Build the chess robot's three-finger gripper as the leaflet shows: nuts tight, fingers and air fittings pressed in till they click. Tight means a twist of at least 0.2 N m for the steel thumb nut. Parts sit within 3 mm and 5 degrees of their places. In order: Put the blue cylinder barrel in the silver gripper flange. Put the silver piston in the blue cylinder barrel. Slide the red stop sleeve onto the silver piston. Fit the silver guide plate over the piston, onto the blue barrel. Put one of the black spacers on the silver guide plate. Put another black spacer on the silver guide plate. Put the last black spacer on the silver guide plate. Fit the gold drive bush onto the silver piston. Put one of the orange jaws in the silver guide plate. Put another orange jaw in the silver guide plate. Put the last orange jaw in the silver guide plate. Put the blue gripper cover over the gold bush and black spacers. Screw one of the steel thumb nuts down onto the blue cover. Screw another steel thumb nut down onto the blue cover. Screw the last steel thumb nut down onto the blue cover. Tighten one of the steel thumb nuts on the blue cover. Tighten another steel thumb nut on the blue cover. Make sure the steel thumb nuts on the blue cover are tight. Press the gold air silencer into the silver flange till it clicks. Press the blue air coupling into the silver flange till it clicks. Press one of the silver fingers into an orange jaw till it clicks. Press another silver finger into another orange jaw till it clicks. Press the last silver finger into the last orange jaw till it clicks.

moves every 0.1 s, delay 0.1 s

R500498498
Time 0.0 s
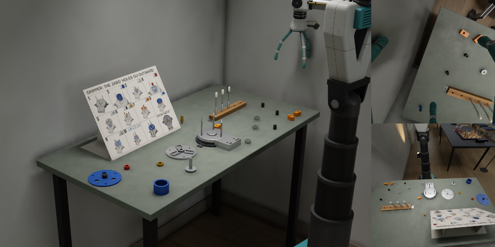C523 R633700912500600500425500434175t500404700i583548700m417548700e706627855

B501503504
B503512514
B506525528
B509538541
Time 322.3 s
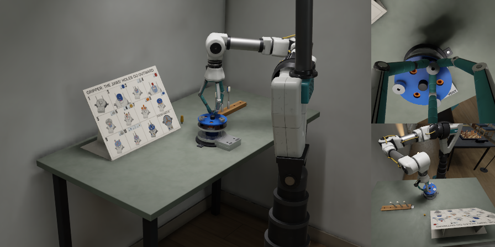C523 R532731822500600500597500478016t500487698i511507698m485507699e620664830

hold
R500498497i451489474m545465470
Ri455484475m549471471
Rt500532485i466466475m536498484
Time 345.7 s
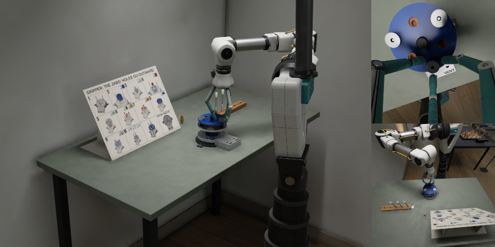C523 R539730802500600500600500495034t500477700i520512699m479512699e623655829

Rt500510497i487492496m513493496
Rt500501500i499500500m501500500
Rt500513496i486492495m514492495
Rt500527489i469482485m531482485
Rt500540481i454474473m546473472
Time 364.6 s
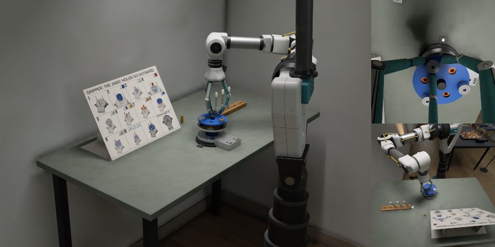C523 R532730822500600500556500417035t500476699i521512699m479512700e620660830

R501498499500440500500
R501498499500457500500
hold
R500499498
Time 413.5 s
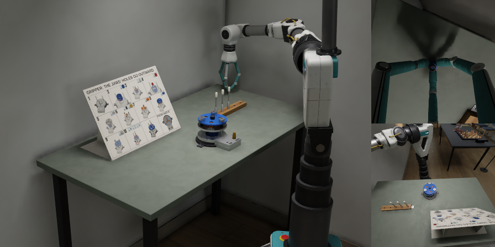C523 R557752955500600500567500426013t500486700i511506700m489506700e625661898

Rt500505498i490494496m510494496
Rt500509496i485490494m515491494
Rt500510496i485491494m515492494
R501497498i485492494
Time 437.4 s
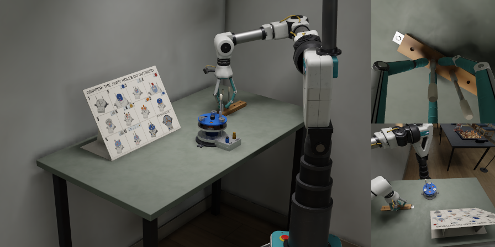C523 R545746879500600500561500580022t500483699i515509699m485508699e630657898

hold
Rt500504500i496498500m504498500
hold
Rt500504500i496498500m504498500
Rt500504500i496497500m504498500
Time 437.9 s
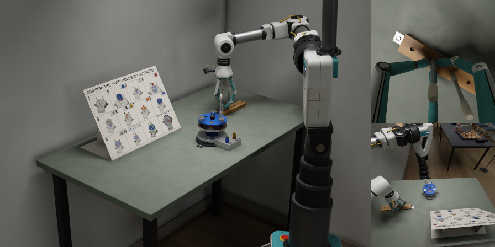C523 R545746879500600500560500580014t500487699i512507699m488507699e630657898

Rt500504500i496497500m504498500
Rt500501500i496497500m504498500
Rt500503499i496498498m504498498
Rt500507497i491495496m509495496
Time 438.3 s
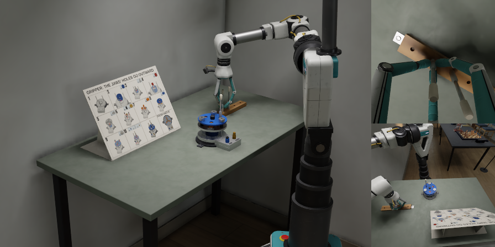C523 R545746879500600500560500580010t500488700i510505700m490505700e630657898

R501493499t500509496i490494495m510494495
R501483499t500508497
R500467497i490494496
R500453493t500507498
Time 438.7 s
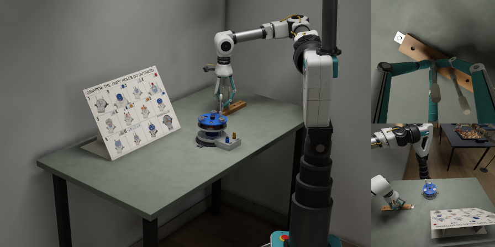C523 R545743879500600500560500580008t500490699i509505699m491505699e630657898

R498444484
R496441474
R494445461
R492453451
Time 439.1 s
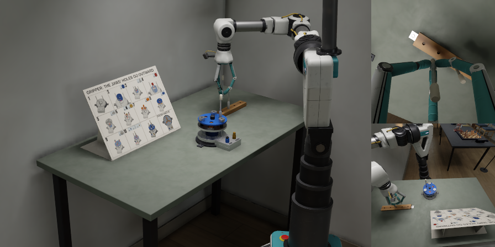C523 R543725873500600500561500580008t500490699i509505699m491505699e630656898

R490463443
R489471437e454503498
R488476434e450503495
R488478433
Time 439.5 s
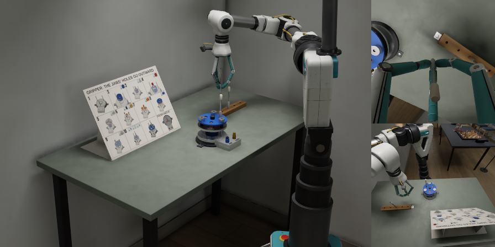C523 R539713854500600500560500580008t500490699i509505699m491505699e617658898

R489479433
R488479433
R488480433
R488482432e440496475
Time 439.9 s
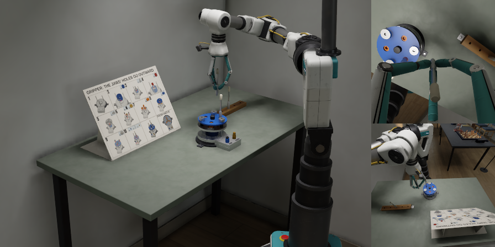C523 R534706832500600501561499580008t500490699i509505699m491505699e595658894

R489490433e446488473
R489504435e451490472
R491522445
R494540459
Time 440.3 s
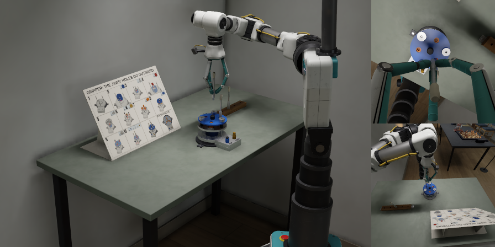C523 R530704809500600501560499580008t500490699i509505699m491505699e574655884

R497546476
R500543488
R501530496
R501516498
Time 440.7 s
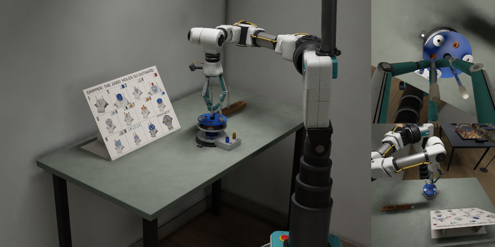C523 R528719801501600501561499580008t500490699i509505699m491505699e566660879

hold
hold
R501499499
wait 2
R501500499
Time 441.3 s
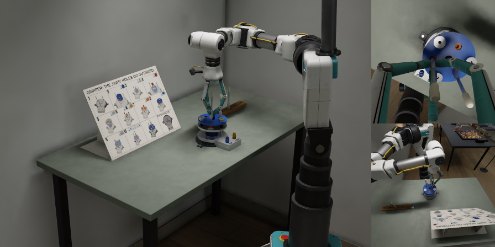C523 R528722801500600500560500580008t500490699i509505699m491505699e567662879

R500501499
R500503499
R500504499i490493496m509495497
R501505499
R501506499
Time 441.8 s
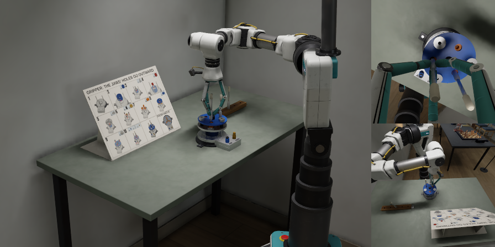C523 R528723801500600500561500580008t500490699i509505699m491505699e567663879

R501506499
R501505499
R501503499
R501502499
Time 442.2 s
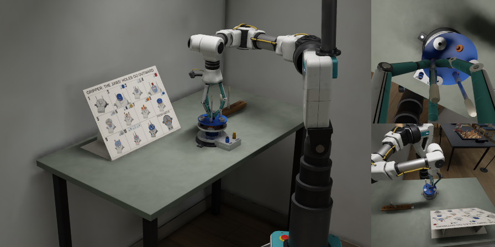C523 R528725801500600500560500580008t500490699i509505699m491505699e567664879

R501499499
hold
hold
hold
hold
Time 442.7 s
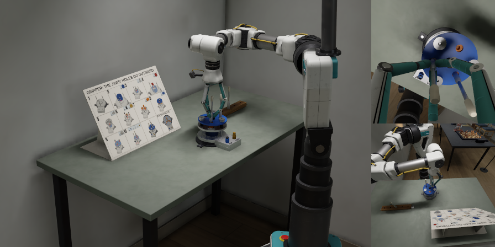C523 R528725801500600500560500580008t500490699i509505699m491505699e567664879

R500499498
hold
R500500498
R501501499
R501501499m509494496
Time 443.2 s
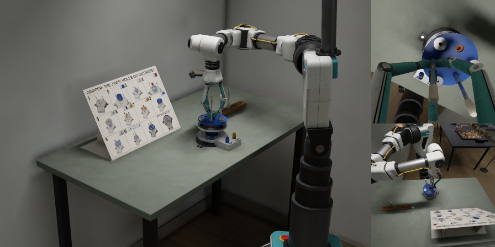C523 R528725801500600500560500580008t500490699i509505699m491505699e567664879

R501501499
hold
hold
R501499499
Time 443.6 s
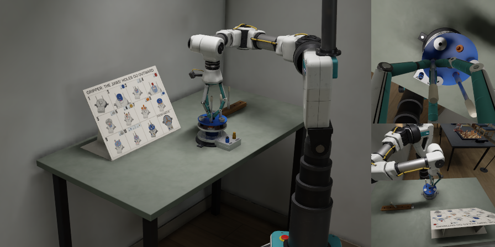C523 R528725801500600500560500580008t500489699i509505699m491505699e567664879

R500499499
hold
R501498499
R503498500
R502500500
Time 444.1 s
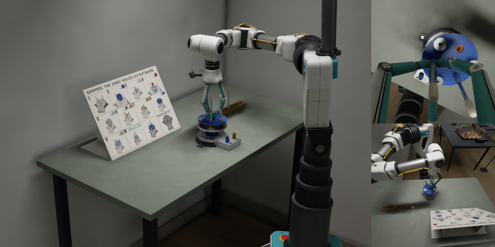C523 R528725801500600500560500580008t500489699i509505699m491505699e567664879

hold
R501501498
R501501498
R501502499
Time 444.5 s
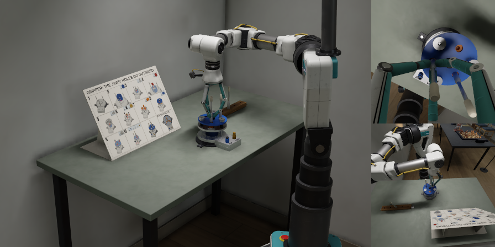C523 R528726801500600500561500580008t500489699i509505699m491505699e567664879

R501502500
R501502500
R501502499
R501502498
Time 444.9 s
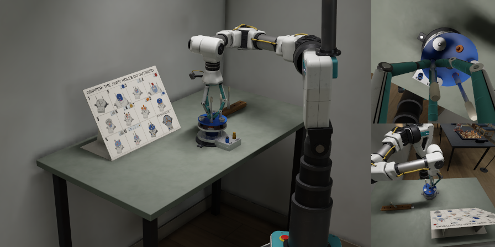C523 R528727801500600500561500580008t500489699i509505699m491505699e567664880

R501502498
R500502499
R500502499
R500502499
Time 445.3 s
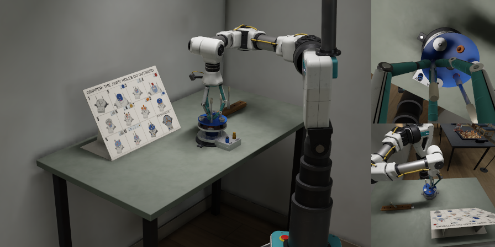C523 R528728801500600500560500580008t500489699i509505699m491505699e567665879

R501502499
R501503499
hold
hold
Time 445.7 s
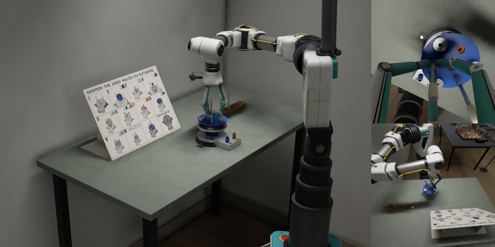C523 R528728801500600500560500580008t500489699i509505699m491505699e567665879

R500501499
hold
hold
R501499499
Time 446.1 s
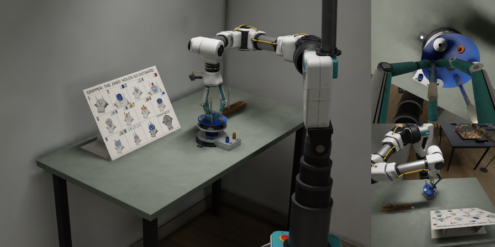C523 R528728801500600500560500580008t500489699i509505699m491505699e567665879

hold
hold
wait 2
Rt500511496i486490493m513491495
R501501499t500518493i477485488m522486490
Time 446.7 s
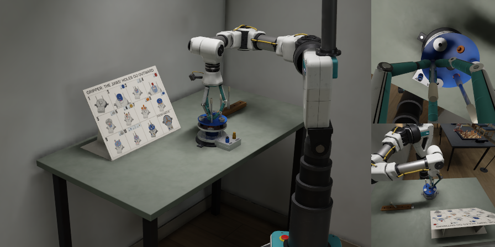C523 R528728801500600500560500580008t500489699i509505699m491505699e567665879

R501502499500500501500t500520492i475484487m524485488
R501503499
R501505499
R500507499
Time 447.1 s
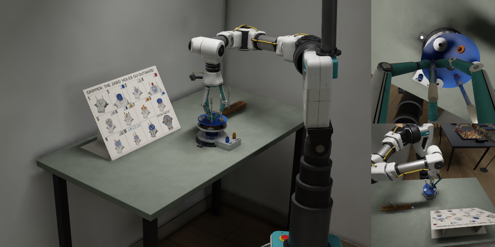C523 R528728801499600500560500580006t500490698i508505699m492504698e568665880

R500508499
R500510499
R500511499
R500499499i475485488m525486488
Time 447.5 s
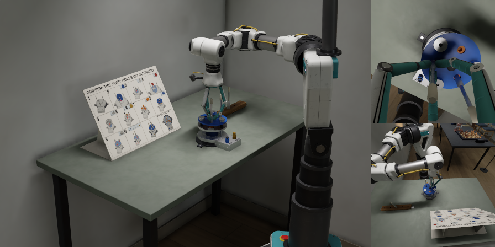C523 R528729801499600500560501580006t500491698i508505698m492504698e568665880

hold
hold
hold
hold
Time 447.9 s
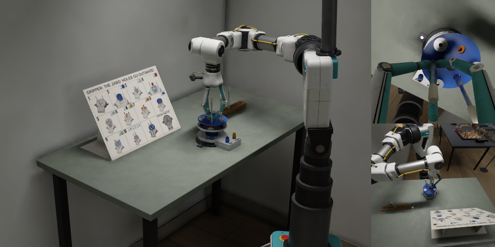C523 R528728801499600500560500580006t500491698i508505698m492505698e568665880

hold
R501499499
R501497499
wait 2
R500498499500500500500t500514494i481488491m519489491
R500496499t500505499i493496498m507496498
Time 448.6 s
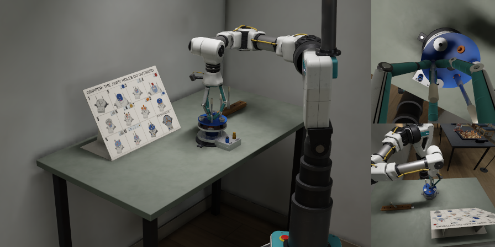C523 R528728801500600500560500580006t500491698i508505699m492505698e568665880

R500488499t500499500i501500500m499500500
R500477499t500499500i501501500m499501500
R501462499t500499499i502501499m499501499
R502451499t500498500i502501500m500500499
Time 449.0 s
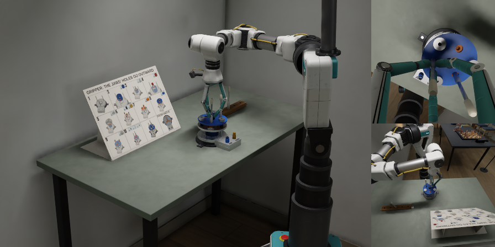C523 R528724801500600500560500580010t500489698i509506699m490506699e567664879

R501442500500500499500t500496500i504502500m496502500e498474500
R503440505t500496501i504502501m496502501e503465502
R506451520t500496501m497502501e519468513
R511468537
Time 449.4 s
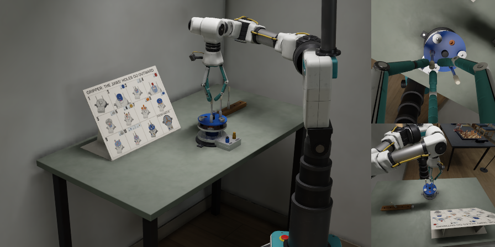C523 R528705802500600500560500580018t500485699i514508699m486508699e566656879

R515489552i501500500m499501500
R517503559
R517511561
R517513560
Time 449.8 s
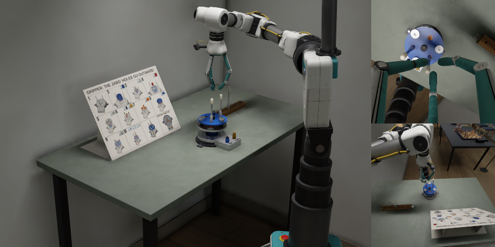C523 R533701820500600499560500580021t500483699i515508699m485509699e580652888

R517514559
R517514559
R517514560
R517514560
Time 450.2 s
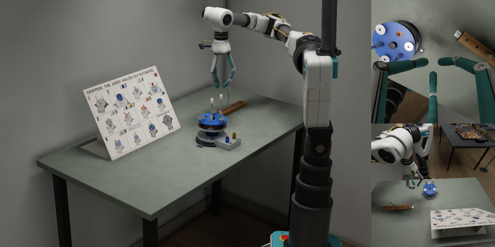C523 R539706841500600499560500580021t500483699i515508699m485509699e602655896

R517514560
R517513560
R517513561
R517513560
